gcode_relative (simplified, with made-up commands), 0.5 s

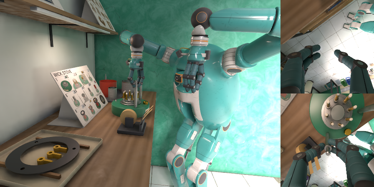R 409 -113 192, 0 -1 -100, -97 -25 0, 7, tips 0 -13 144, 12 9 146, -12 12 146. L 402 287 258, 1 0 -100, -96 -27 -1, 35, tips 0 27 145, 12 -25 146, -12 -25 147. Base. Camera 919 722 386, -53 -81 -24, -84 54 4

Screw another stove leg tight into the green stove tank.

T1 G91 G1 X-0.5 Y-1.8 Z-0.5 A0.1 B-0.4 C-56.2 S0.0
T1 M100 (thumb) 0.0 7.1 -4.1
T1 M100 (index) 0.0 -4.7 -1.8
T1 M100 (middle) 0.0 -5.2 -2.1
T2 G91 G1 X0.0 Y0.0 Z0.0 A0.0 B0.0 C0.0 S35.1
